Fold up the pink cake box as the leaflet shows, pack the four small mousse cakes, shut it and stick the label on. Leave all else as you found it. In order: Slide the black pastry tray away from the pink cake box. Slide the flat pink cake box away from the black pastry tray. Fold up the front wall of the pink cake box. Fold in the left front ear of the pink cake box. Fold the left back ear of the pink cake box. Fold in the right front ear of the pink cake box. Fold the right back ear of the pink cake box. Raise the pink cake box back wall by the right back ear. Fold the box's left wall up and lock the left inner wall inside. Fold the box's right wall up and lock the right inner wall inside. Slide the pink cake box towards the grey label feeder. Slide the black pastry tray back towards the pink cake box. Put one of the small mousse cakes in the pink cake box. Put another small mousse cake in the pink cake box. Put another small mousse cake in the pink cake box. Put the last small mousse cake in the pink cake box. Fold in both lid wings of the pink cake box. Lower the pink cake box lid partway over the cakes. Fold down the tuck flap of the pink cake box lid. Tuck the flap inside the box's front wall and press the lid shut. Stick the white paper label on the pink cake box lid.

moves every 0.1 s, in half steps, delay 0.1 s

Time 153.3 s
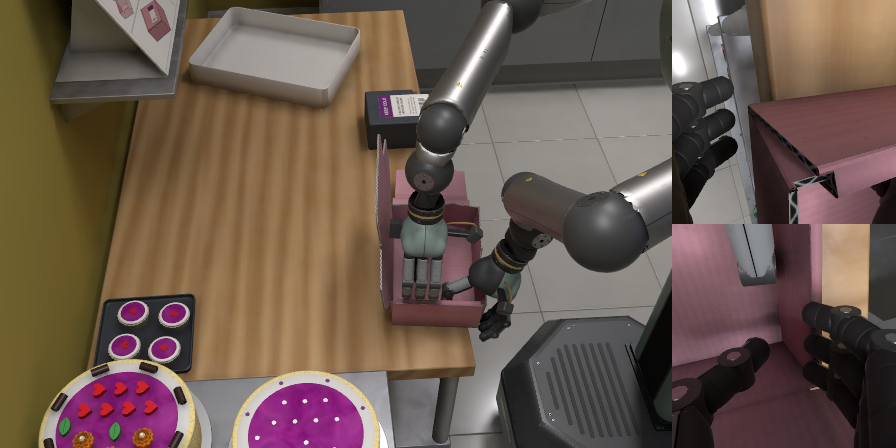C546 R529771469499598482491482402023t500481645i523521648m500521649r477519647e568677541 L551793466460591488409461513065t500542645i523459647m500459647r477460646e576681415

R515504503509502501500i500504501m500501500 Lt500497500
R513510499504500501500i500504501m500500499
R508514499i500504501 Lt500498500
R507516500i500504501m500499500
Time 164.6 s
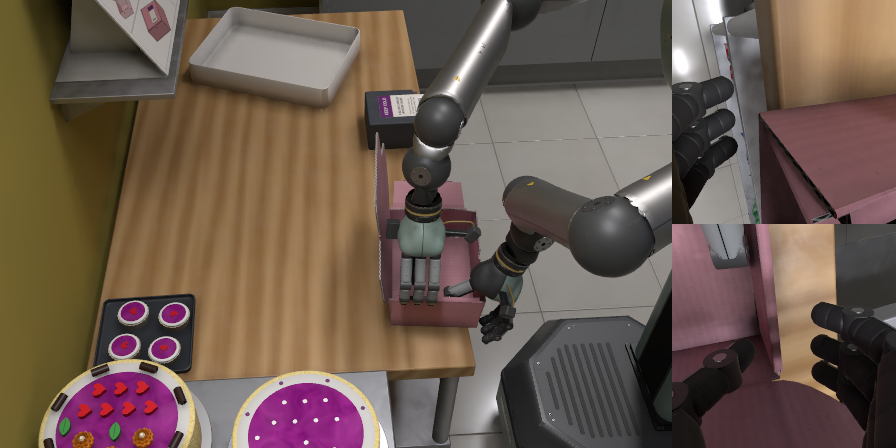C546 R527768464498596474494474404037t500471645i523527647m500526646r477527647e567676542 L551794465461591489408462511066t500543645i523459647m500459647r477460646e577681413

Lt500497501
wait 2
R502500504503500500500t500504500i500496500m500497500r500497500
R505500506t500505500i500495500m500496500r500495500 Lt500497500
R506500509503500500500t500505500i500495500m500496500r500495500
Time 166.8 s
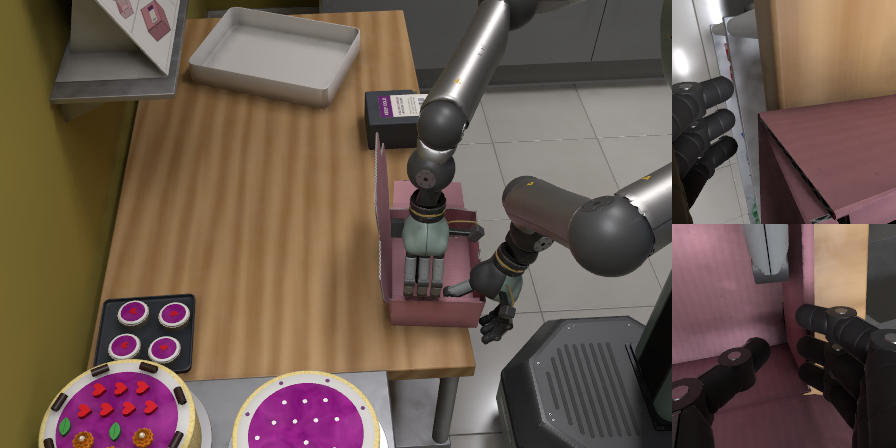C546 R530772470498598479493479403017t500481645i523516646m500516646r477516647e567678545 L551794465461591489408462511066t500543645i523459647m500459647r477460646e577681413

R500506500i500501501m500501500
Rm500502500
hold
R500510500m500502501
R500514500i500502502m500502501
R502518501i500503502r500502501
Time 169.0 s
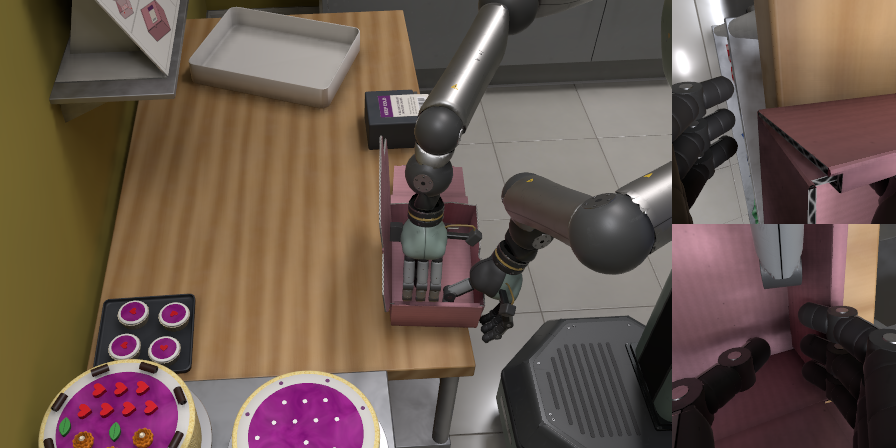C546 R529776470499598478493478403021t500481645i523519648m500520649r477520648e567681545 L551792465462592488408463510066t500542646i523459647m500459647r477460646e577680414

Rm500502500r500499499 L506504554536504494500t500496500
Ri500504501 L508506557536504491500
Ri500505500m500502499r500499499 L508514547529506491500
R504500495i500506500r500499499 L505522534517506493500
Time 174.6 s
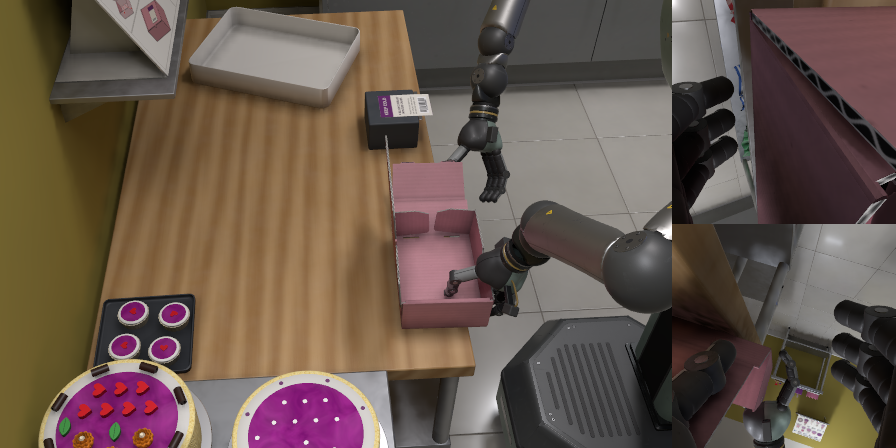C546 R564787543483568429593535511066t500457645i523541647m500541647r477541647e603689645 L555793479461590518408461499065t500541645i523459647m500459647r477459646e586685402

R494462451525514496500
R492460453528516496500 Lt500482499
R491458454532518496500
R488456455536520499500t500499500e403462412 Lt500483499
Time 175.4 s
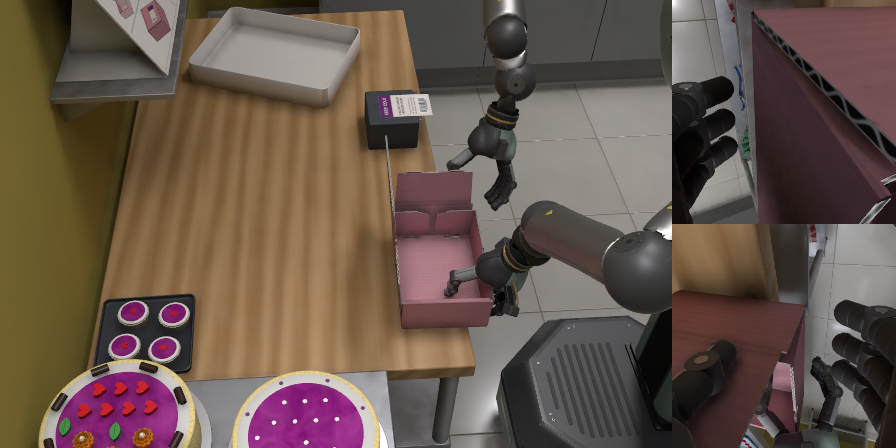C546 R561771525473592470596528500066t500458645i523541647m500541647r477541647e573676615 L555793479461590518408461499065t500542645i523459647m500459647r477459646e586685402

R492472480520514502500t500499500e464452397
R496490495509504501500 Lt500484499
hold
hold
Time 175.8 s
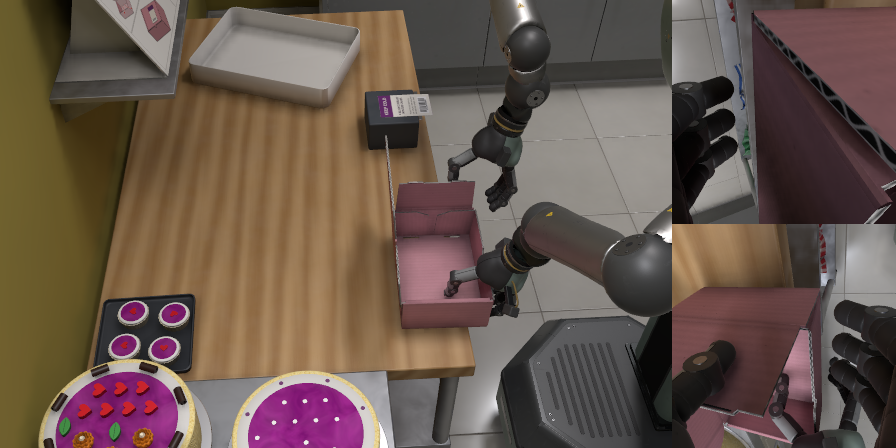C546 R559765520469594487595530496066t500457644i523541647m500541647r477541647e564667594 L555794479461590519408461499065t500542645i523459647m500459647r477459646e586685402

Rt500499501
Lt500484499
R498504486503502502500
R493510463506502505500
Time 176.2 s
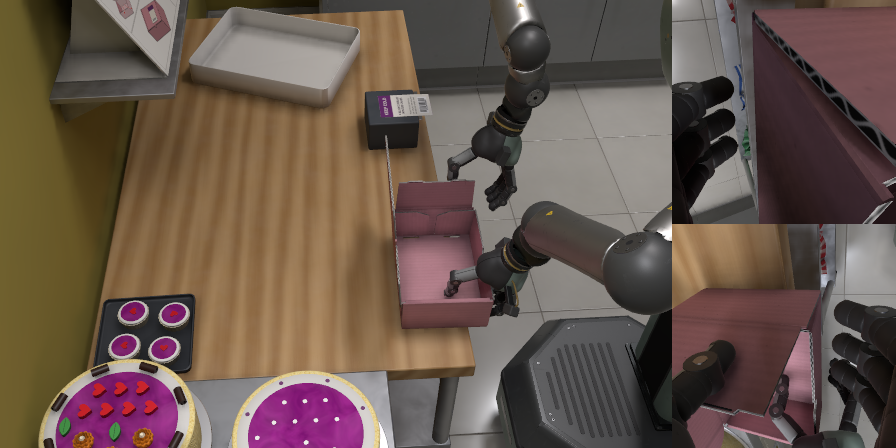C546 R559765521469594487595530496066t500457645i523541647m500541647r477541647e564667594 L555794479461590518408461499065t500542645i523459647m500459647r477459646e586685402

R492516447509500504500 Lt500485499
R494520444510500503500e489502406
R495528452510500503500e494496406 L509522494499500487500
R494538464512498501500e500500418 L505516489497496488500
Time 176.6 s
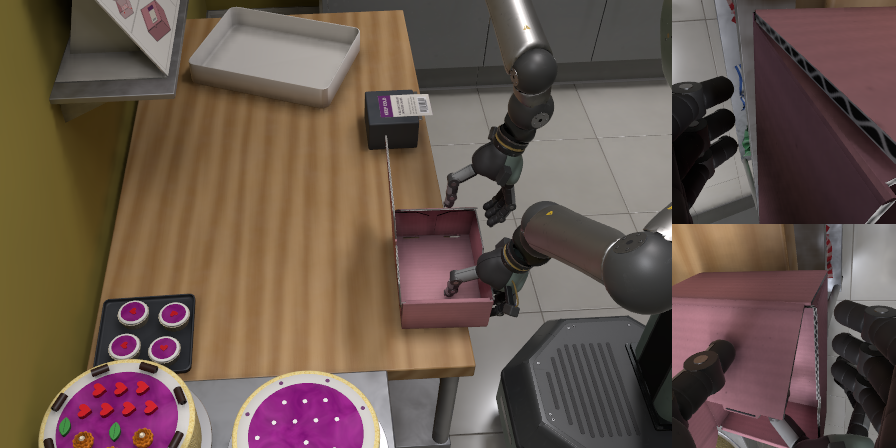C546 R557768512466594493594533497067t500456645i523541647m500541647r477541647e562667578 L555794479461590518408461499066t500543645i523459647m500459647r477459646e586685402

R494544478510498500500t500501500 L502510480494492488500
R495548489510500500500 L502506474493492490500
R497550498508500499500 L502506470489494492500
R499548502506500499500 L504510464487496493500t500490499
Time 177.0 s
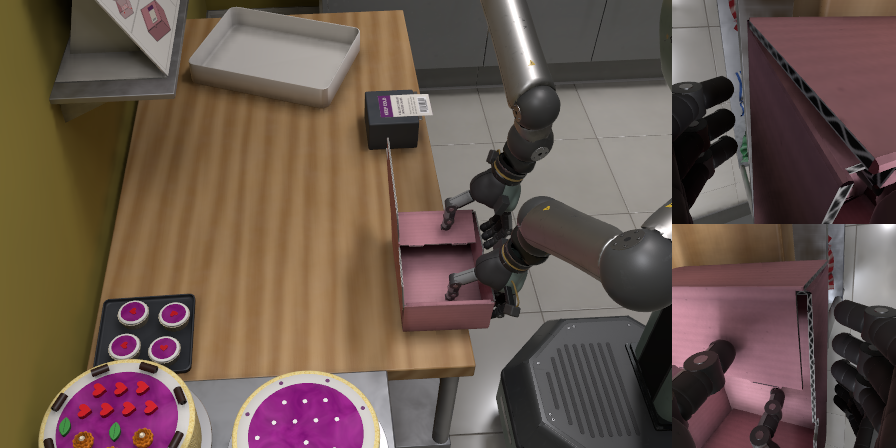C546 R556778506466594501594534500066t500457645i523541647m500541647r477541647e562670564 L555793477462592514407463497061t500538645i523459647m500459647r477459646e585684402

R501546506504500501500 L505512462487498493500t500493499
R502546511506500502500t500502500 L507512460486498495500t500495499
R501540516509500501500 L506514465486498495500t500496499
R499528522512500501500t500503500 L506516472489498495500t500498500e492500511
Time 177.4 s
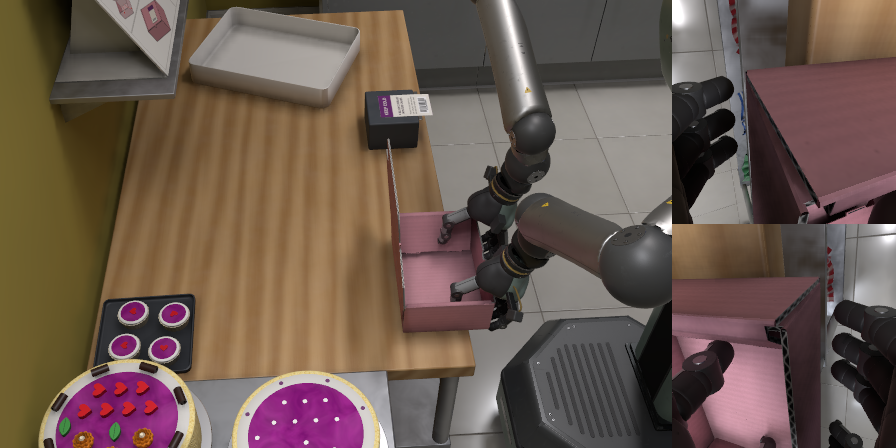C546 R556788507465593505594535502067t500456645i523541647m500541647r477541647e563677559 L555793470463593505407463499059t500536645i523459647m500459647r477459646e585682402

R500518524510500500500 L504516478t500499500e495498511
R502510528508500499500 Lt500499501e498500503
R500506534508502499500t500504500 L504514491497498493500t500499501
R497506538 Lt500498501
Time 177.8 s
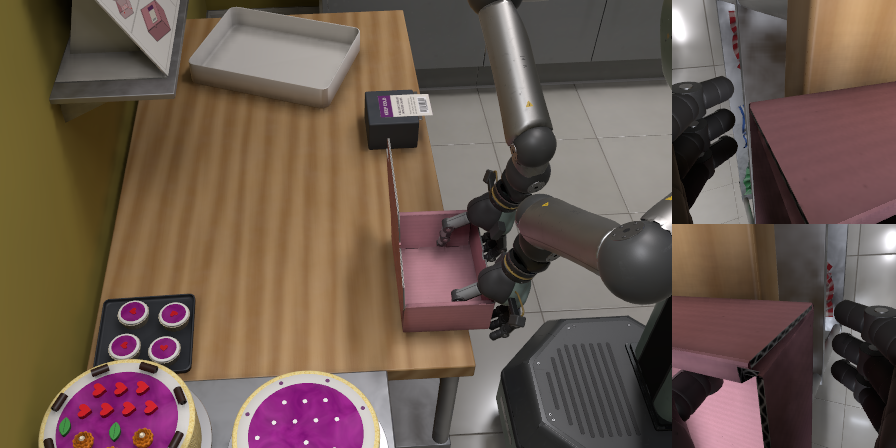C546 R556791510464593510593536505068t500455645i523541647m500541647r477541647e564680557 L555793466463593501407463501062t500539644i523459647m500459647r477459646e584681403

R498504540t500506500
R497504545504506498500 Lt500497500
R497506538t500507500
R498512523
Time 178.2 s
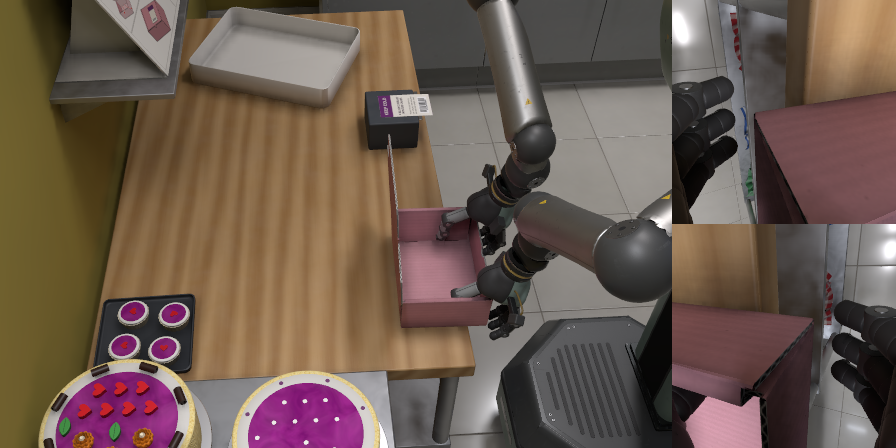C546 R556791515463592513593536508068t500455645i523541647m500541647r477541647e563679559 L555793466463593501407463502066t500542645i523459647m500459647r477459646e583681404

R498516513t500507500 Lt500496501
R499520509 Lt500496501
R500518507t500507500
hold
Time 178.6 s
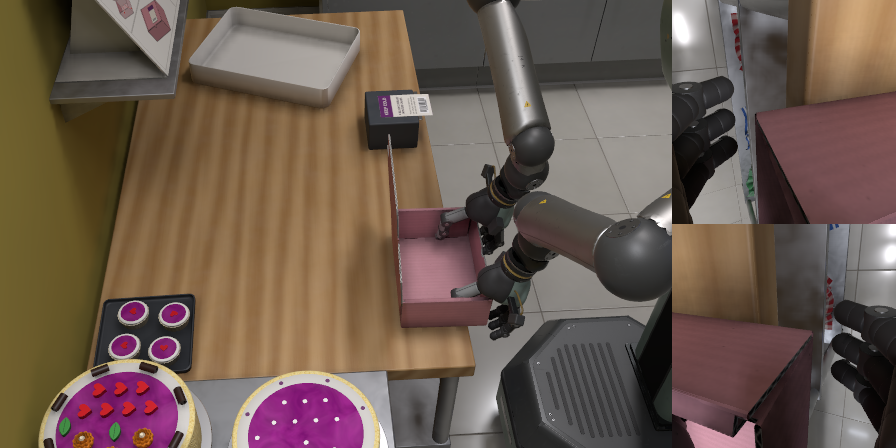C546 R556793515463592514593536508067t500456645i523541647m500541647r477541647e564680558 L555794466464593501407464502066t500543645i523459647m500459647r477459646e583681404

hold
Rt500507501
hold
R502502511
R501498513
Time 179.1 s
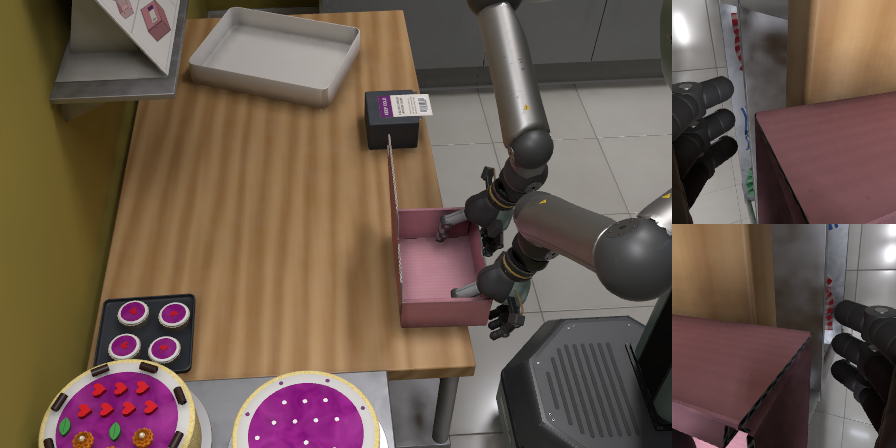C546 R556794515463592514593536507066t500457645i523541647m500541647r477541647e564681558 L555793466464593501407464502066t500543645i523459647m500459647r477459646e583681404

R501494516t500506500
R501492518
R500492517
R499494519
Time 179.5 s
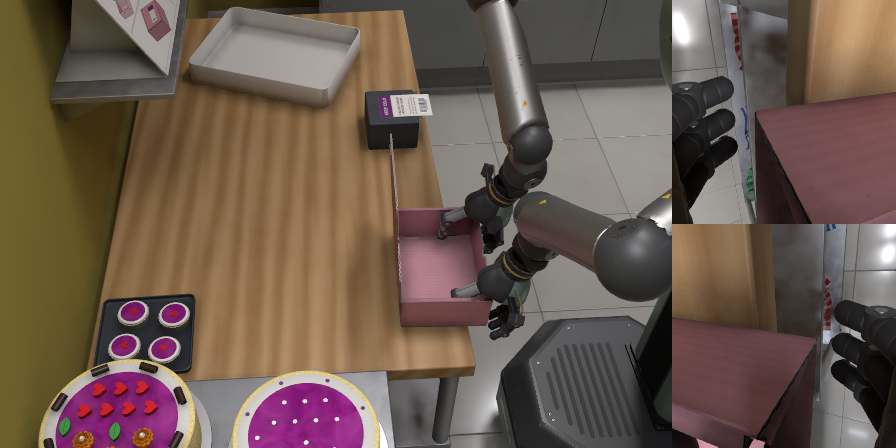C546 R556793516464592514593535507063t500461646i523541647m500541647r477541647e563680559 L555793466463593501407463502066t500543645i523459647m500459647r477459646e583681404

R499500519t500501499
R499508519
R498512516t500500499 Lt500496501
R497514515t500499500e501504498
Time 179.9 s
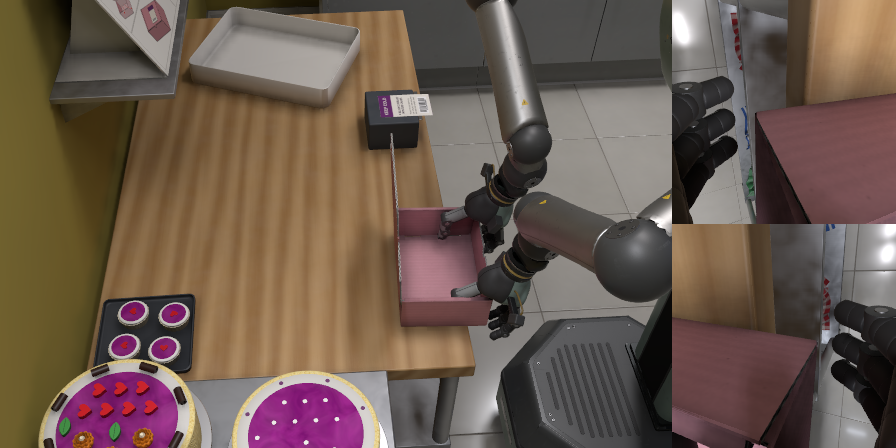C546 R556793517464592514593535508063t500460645i523541647m500541647r477541647e563680560 L555793466463593501407463502066t500543645i523459647m500459647r477459646e583681404

R498514513t500499500e501504498
R498512513501504498500
Rt500500501 L501512491
Rt500500501
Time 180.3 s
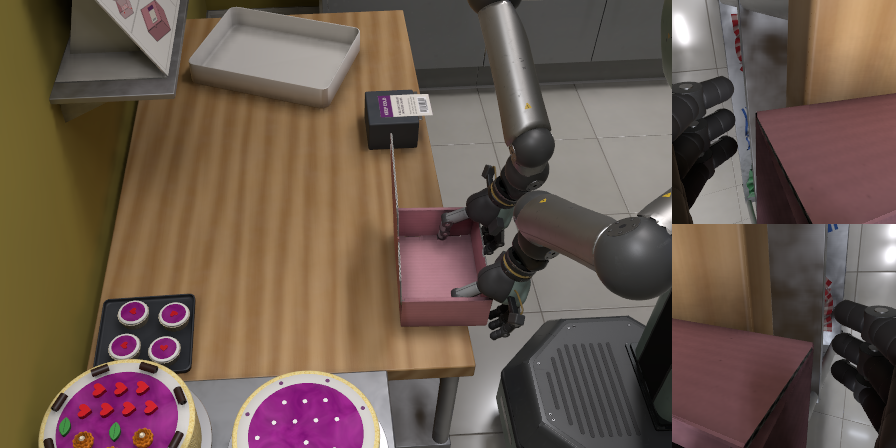C546 R556794517463592514593537508065t500458644i523541647m500541647r477541647e564680558 L555793466464593500407464502066t500543645i523459647m500459647r477459646e583681404

hold
L500506497t500496500i500503500m500503500r500504500
R496510512 L497494508502498494500t500493500i500507500m500507500r500507500
R497510510 L497470515507498487500t500490500i500510500m500510500r500510500
R499508509t500500502 L502440521514498478500t500488500i500511500m500511500r500511500
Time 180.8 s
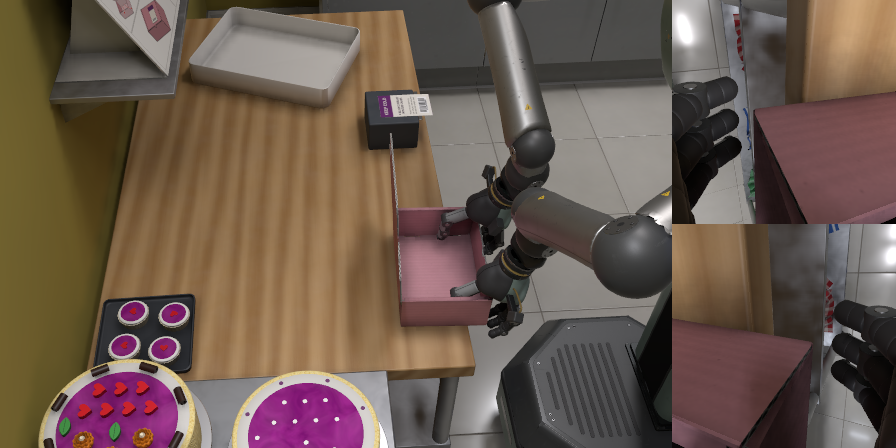C546 R556794517462591515593537508066t500457644i523541647m500541647r477541647e564681558 L555792467466594501406466502059t500540645i523463647m500463647r477464646e582681405

R501508506 L502418524518490471500t500488500i500512500m500512500r500512500
R501508506 L493408527518472471500t500488500i500512500m500512500r500512500
Re500506507 L479406532516454472500t500488500i500511500m500512500r500499500e488448513
L470404535512442469500t500498499i500500499m500500499r500500499
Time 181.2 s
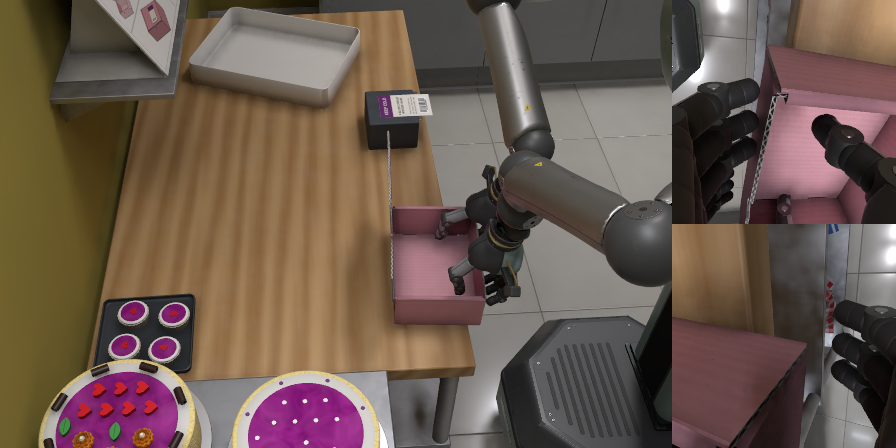C546 R556794517462591515593537507069t500454645i523541647m500541647r477541647e564681558 L554775472484598509402485485032t500527645i523477647m500477647r477475647e584671402

Rt500505501 L462426542510432473500t500494497i500500498m500500498r500504498
L457468553505420479500t500490497i500505499m500505499r500511499
Rt500506500 L454496563503412482500t500499501i500500501m500500501r500500501
L454506570505410484500t500499501i500502501m500502501r500500501e461522568
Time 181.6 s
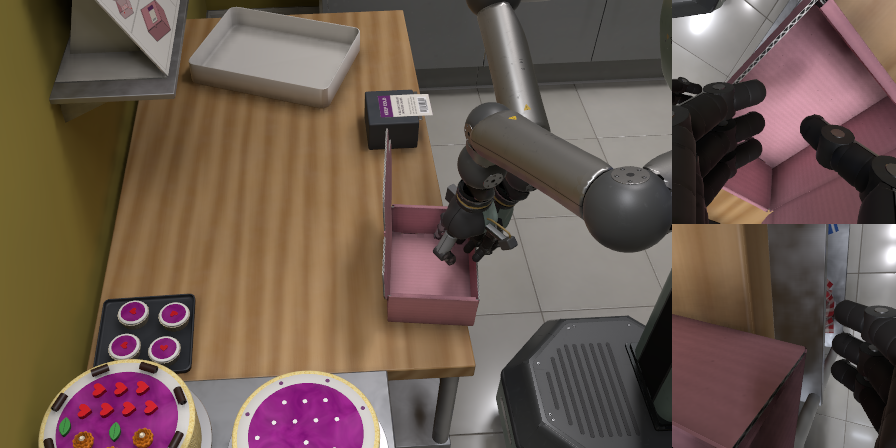C546 R556794517462591515593537506069t500454646i523541647m500541647r477541647e564681558 L546763482497599511424505435020t500519643i523481646m500481646r477480646e578665410

Rt500507500 L454506573505410486500i500502501m500502501r500502501e467522570
Rt500507500 L456504574502412487500t500497499i500502499m500502499r500503499
L463504575504426488500t500488496i500506498m500506498r500507498
Rt500508500 L476508574503450492500t500500501i500501500m500501500r500502500
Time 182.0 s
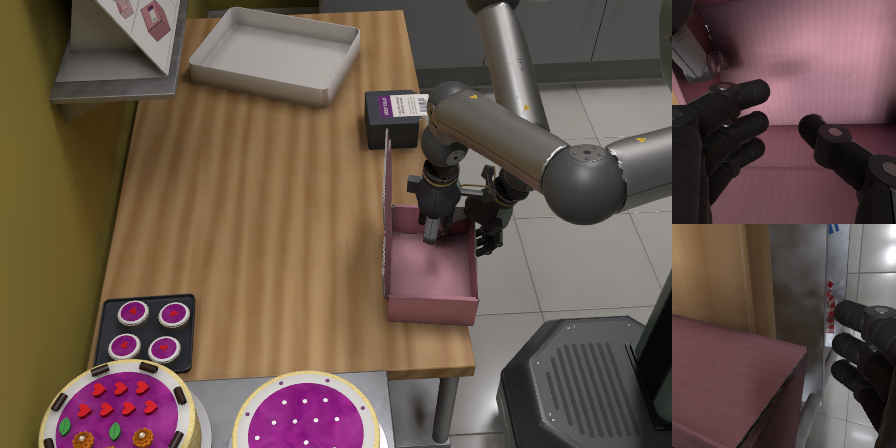C546 R556794517462591515593537506068t500455645i523541647m500541647r477541647e564681558 L536765498501599513481513403018t500518644i523482646m500482646r477481646e571670426

L488512568501474496500t500498500i500501500m500501500r500502500
L496516566500490500500t500505502i500498501m500498501r500500501
Rt500509500 L501514550i500499501
Rt500509499 L502506524
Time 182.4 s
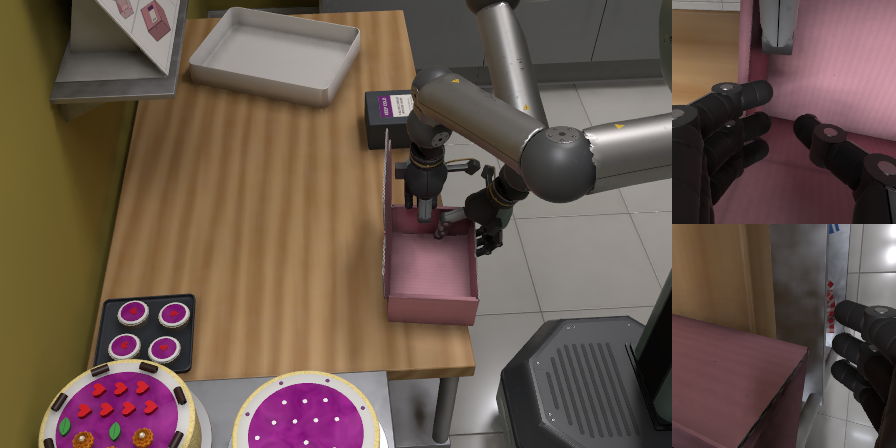C546 R556794517462591515593537506068t500455645i523541647m500541647r477541647e564681558 L533768512502599514499514401015t500516644i523483646m500483646r477483646e567675440

hold
Rt500510499
hold
L499502502500504500500
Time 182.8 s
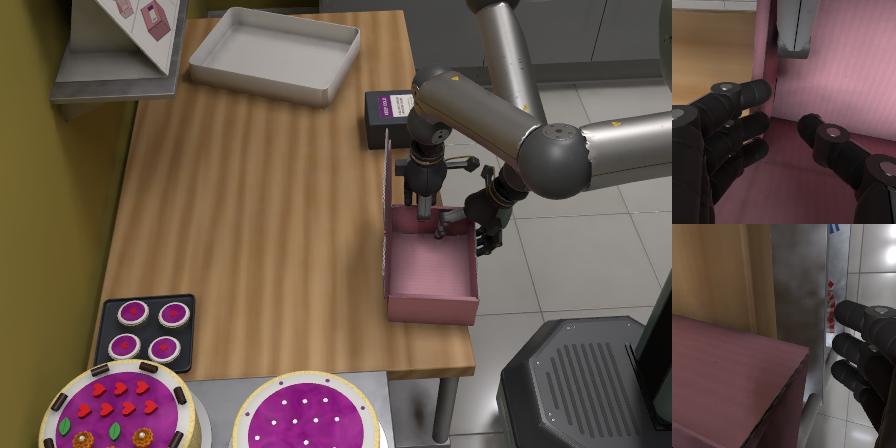C546 R555794517462591515593537506067t500456645i523541647m500541647r477541647e564681558 L533768513501599514499514401018t500518645i523483647m500483646r477483647e567676442

L493506507500508500500
Rt500510500 L491510509499510502500
L495512506500508503500
Rt500511500 L498512503502506501500
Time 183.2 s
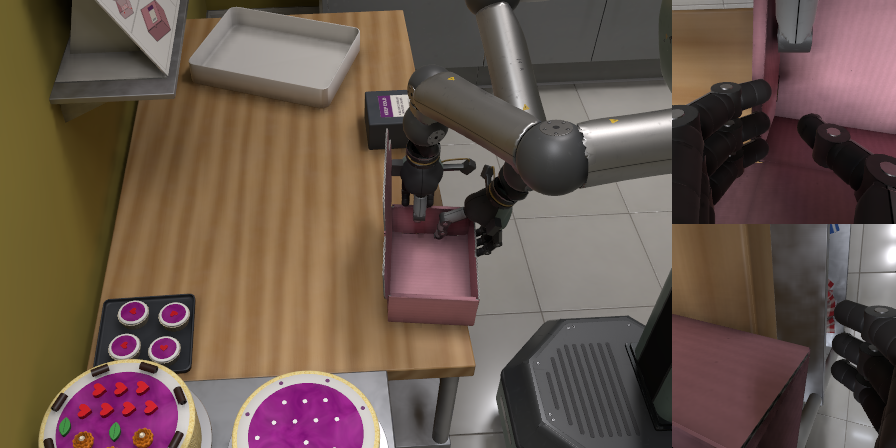C546 R555794517462591515593537506067t500456645i523541647m500541647r477541647e564681558 L532770515501599514493514401018t500519645i523483647m500483646r477483647e566676445

L499512502500502500500
L502508501
Rt500511500 L502508501
Rt500512500
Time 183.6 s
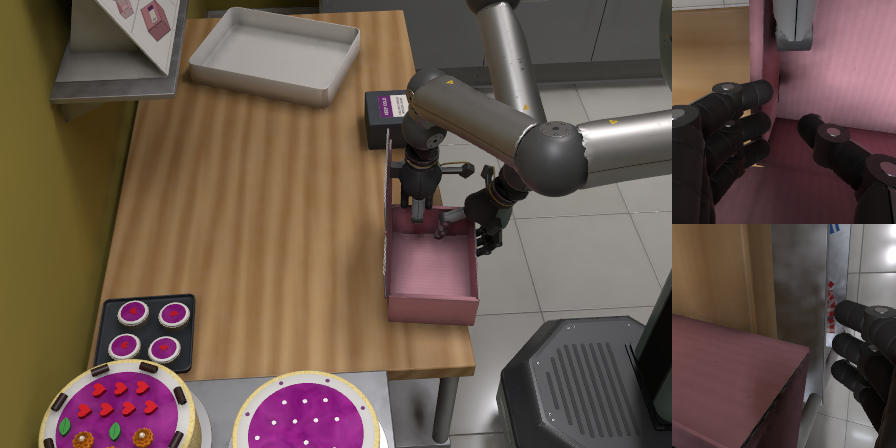C546 R555794517462591515593537506067t500456645i523541647m500541647r477541647e564681558 L531771515501599515491515401017t500519645i523484646m500483646r477484646e567677445

Li500498501m500499501r500498501
hold
L502510501
L502514501
L502518501i500497501m500498501r500497501
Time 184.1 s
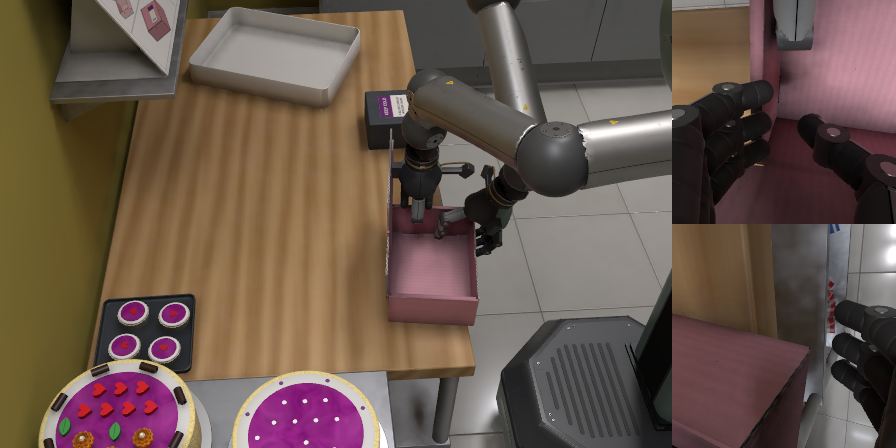C546 R555794517462591515593537506067t500456645i523541647m500541647r477541647e564681558 L531771515501599515491515401017t500519645i523484646m500484646r477484646e567677445

Rt500513499 L502520501
L503524500i500496502m500497502r500496502
L503528500m500496502
L501530498i500495502r500495502
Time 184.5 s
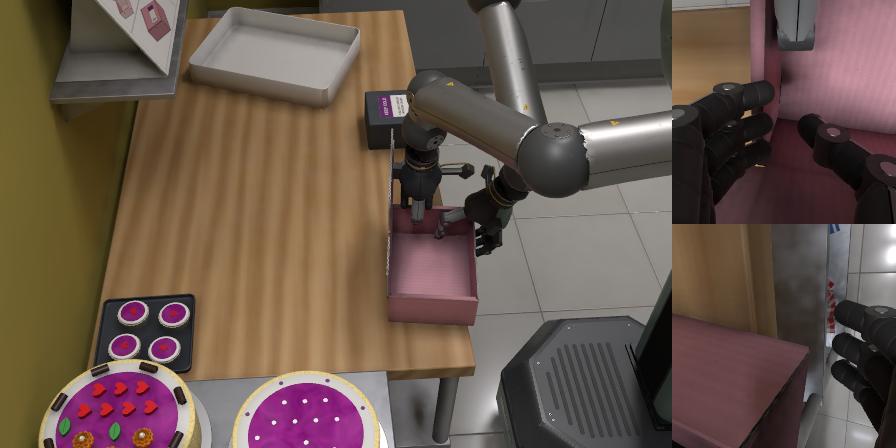C546 R555794517462591515593537506067t500456645i523541647m500541647r477541647e564681558 L531772515501599516491516402016t500519645i523485645m500485645r477485645e567678445

L501534498i500494503m500495503r500494503
Rt500514499
L503534500i500494503m500494503r500493503
Li500493503
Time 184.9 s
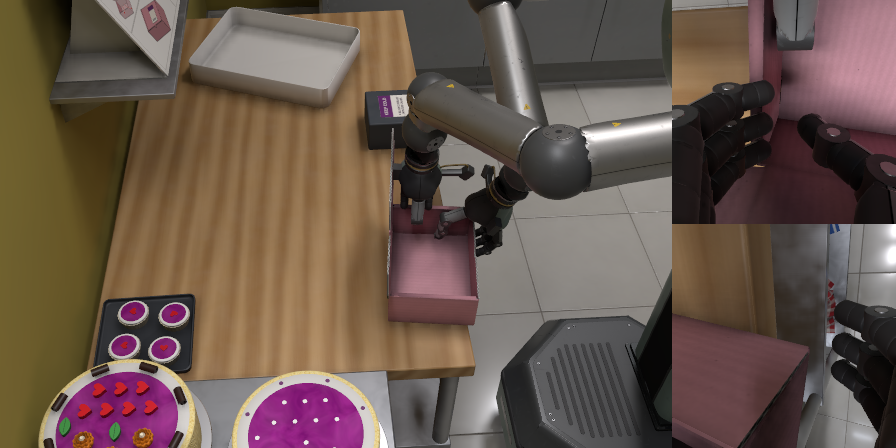C546 R556794517462591515593537506067t500456645i523541647m500541647r477541647e564681558 L531772515501599516491517402016t500519645i523485645m500485645r477485645e567678444

Lm500493503
Li500493504m500493504r500492504
Li500493504
Rt500515499 Li500493504m500493504
hold
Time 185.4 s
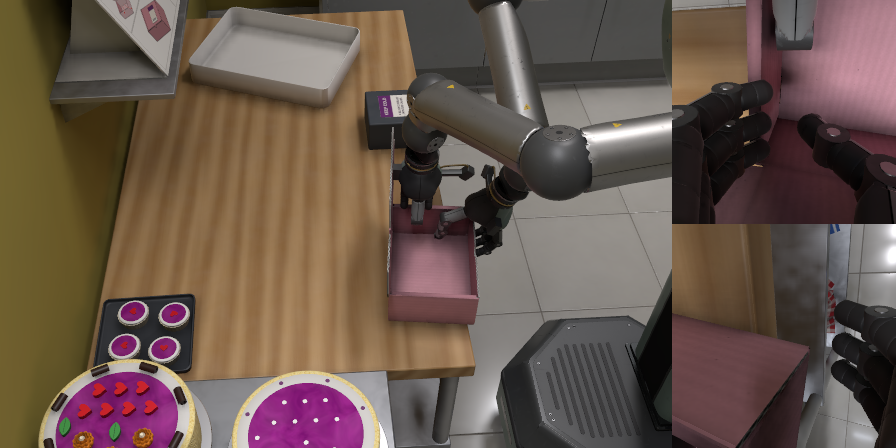C546 R556794517462591515593537506067t500456645i523541647m500541647r477541647e564681559 L531772515501599517491517402017t500519645i523483646m500484646r477484646e567678444

L502532501i500493503m500493503r500493503
L502516501r500493503
L503498500493500500500r500493503e499488512
Rt500515498 L501480498e498478506
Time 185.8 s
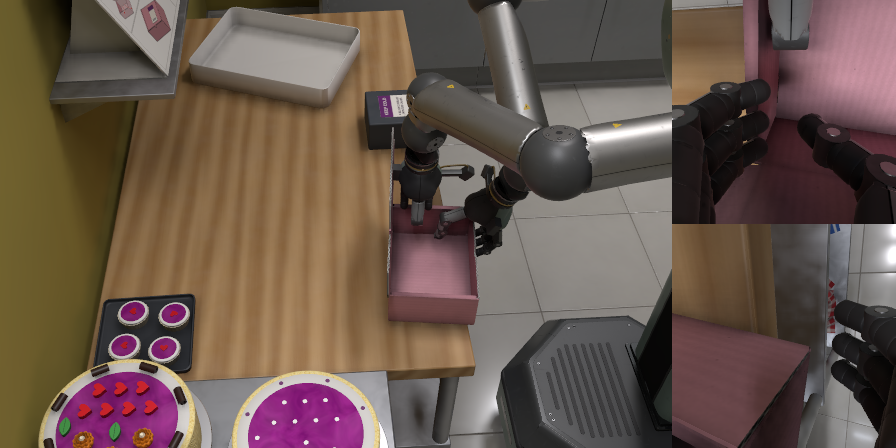C546 R555794517462591515592537506066t500457645i523541647m500541647r477541647e564681559 L531772514501599516491516402019t500519645i523481648m500482648r477482648e567678444

R508508503 L501460491r500495501e501472491
R509502501 L503444465i500502499m500502499r500501499e502462470
R508496499t500513499 L499442450i500505498m500505498r500505498e507446460
R508490496t500511499 L500466463i500505498m500505498r500505498e505462476
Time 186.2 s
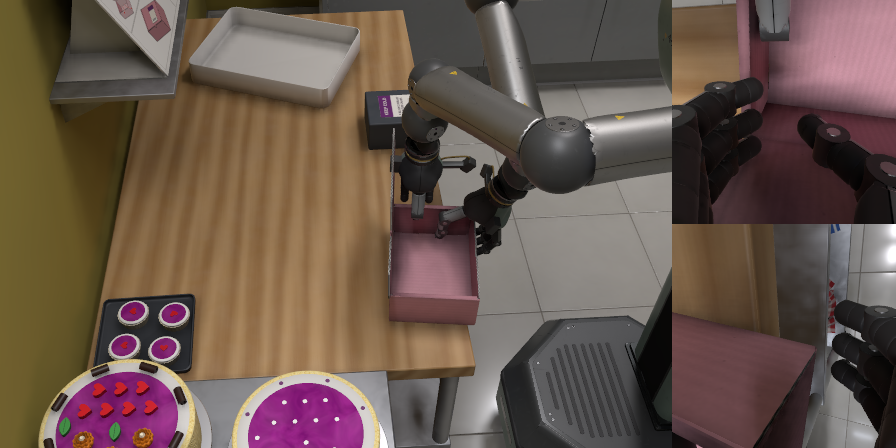C546 R555794517462591515593537506063t500461644i523541647m500541647r477541647e564680558 L530763509501599514491514401022t500519645i523478649m500478649r477478649e567672441

R505484494497502493500 L501486488r500504498e501488496
R497472488489508487500t500503500 Li500502499e498498503
R493462483483512483500t500492501 Lm500501499
R491460479479514482500t500489501
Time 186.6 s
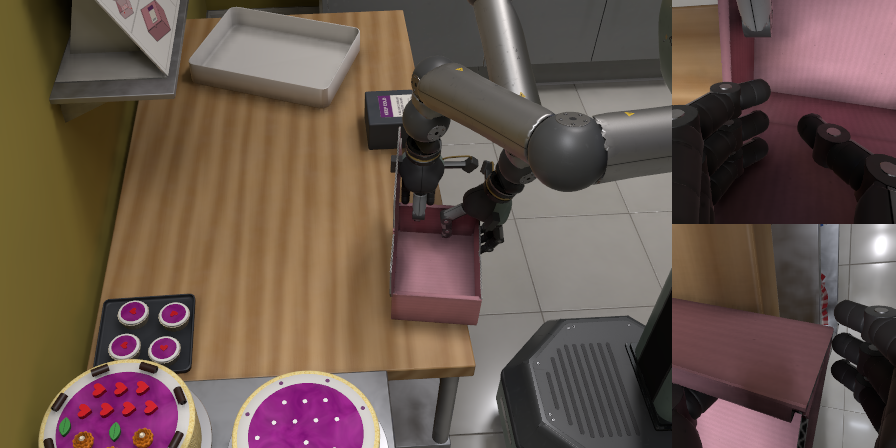C546 R555789515469594512595531501054t500469644i523541647m500541647r477541647e563678561 L530760506501599514491514401019t500519645i523482647m500482647r477483647e568666437

R492462480479512482500t500490501
R497478488488508489500 L503500500
Rt500496500
R503500500498500499500
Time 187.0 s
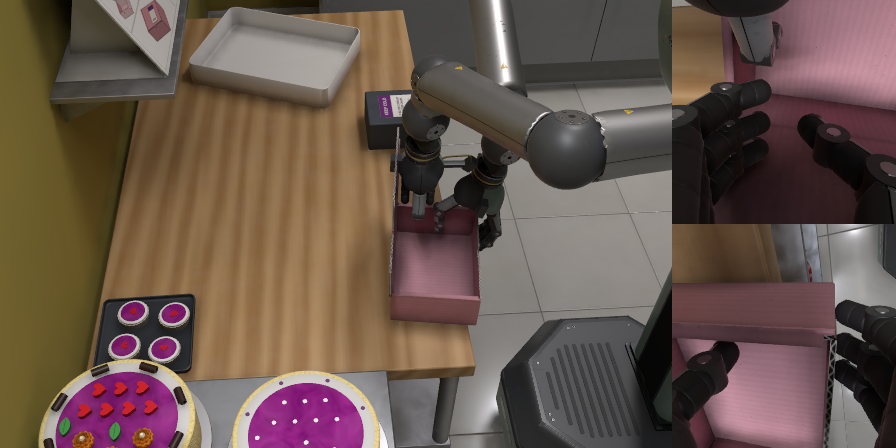C546 R554783511479598503597521491064t500459645i523542647m500541647r477541647e562674570 L530760506501599514491514401018t500519645i523483647m500483646r477483646e568666437

hold
hold
hold
hold
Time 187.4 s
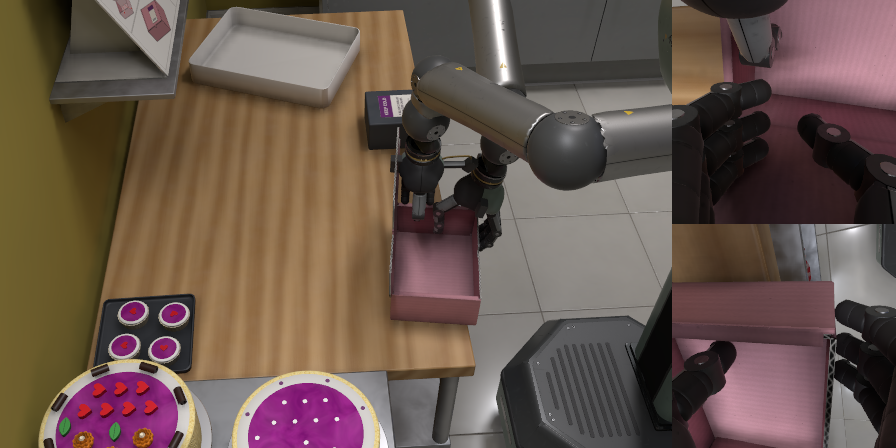C546 R554783511480598502597520491066t500457645i523542647m500541647r477541647e562674571 L530760506501599514491514401018t500519645i523483647m500483646r477483646e568666437

R503498500
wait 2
R503498500t500501500 L505498496500504500500t500501500i500499500m500499500r500499500
R506498492501500498500t500504500i500496500m500496500r500496500 L514492471496526505500t500504500i500496500m500496500r500496500
R509498484501500496500t500507500i500493500m500493500r500493500 L523484445493548510500t500508500i500493500m500492500r500493500
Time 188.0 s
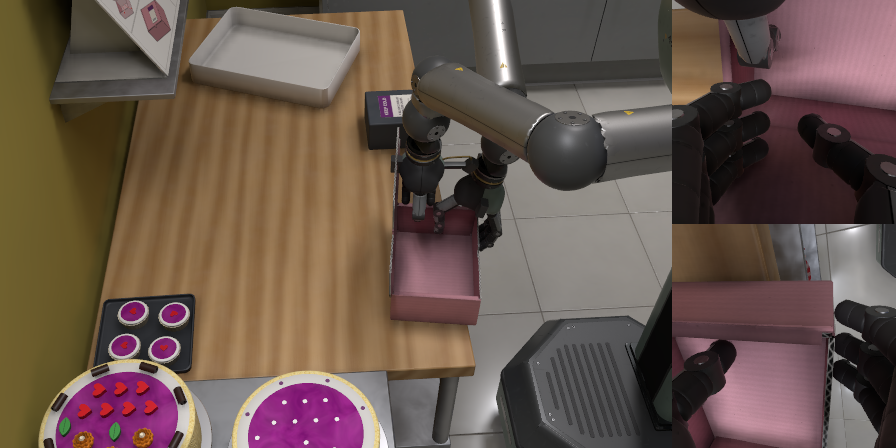C546 R554783511480598502598520491066t500458645i523541647m500541647r477541647e562674571 L531760505502599514487514402019t500519645i523482647m500482646r477482646e568666437

R511496481499502494500t500510500i500490500m500490500r500490500 L529478432493558510500t500510500i500490500m500490500r500490500
R511496481499502494500t500512500i500489500m500489500r500489500 L530478431491560509500t500512500i500489500m500489500r500489500
R510498483500500493500t500512500i500488500m500489500r500489500 L530480431490560510500t500512500i500488500m500488500r500488500
R509498484500500493500t500505499i500496499m500497499r500497499 L530480435490560510500t500511500i500489500m500489500r500489500e524466453
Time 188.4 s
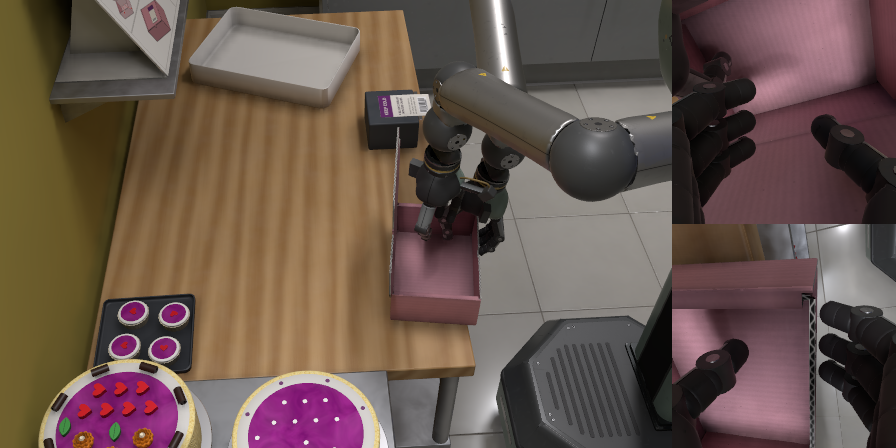C546 R556783506484599502598516490045t500468645i523530647m500530647r477530647e562674568 L536755490498600508446505416041t500530645i523471647m500471646r477471647e571660426

R509496484497502493500t500501500i500498500m500499500r500499500 L530480435491560509500i500493500m500493500r500493500e528466451
R510496483497502493500t500502500i500497500m500497500r500497500 L529480432491560509500
R510498483499502494500t500505499i500496499r500497499 L529480432490560510500
R510498483499500494500t500514496i500492498m500493498r500493498 L529480432490560510500
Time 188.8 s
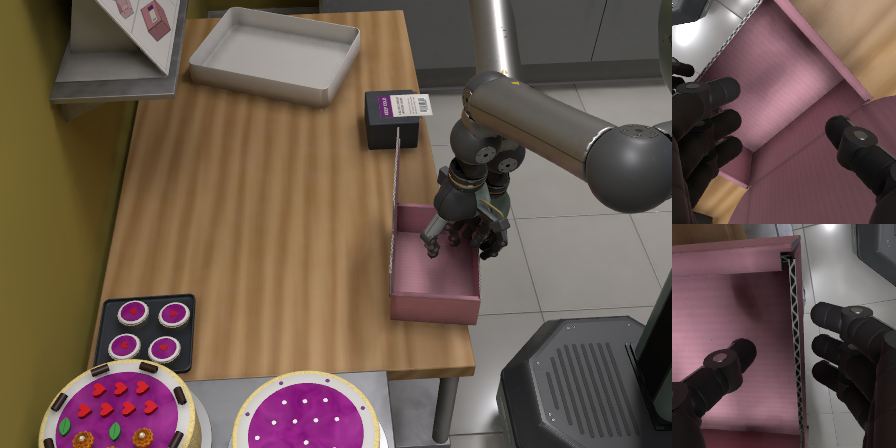C546 R558782503490599501599510489036t500472645i523525647m500526647r477526647e562675566 L542751475493600503414495448057t500538645i523463647m500463646r477463647e578653414

R510496483499500494500t500501500i500499500m500499500r500499500 L529480432490560510500
R509496484499502494500t500503500i500498500m500497500r500498500 L526482440491554509500
R507498490t500495502i500503501m500502501r500501501 L517488466494534505500
R504498498
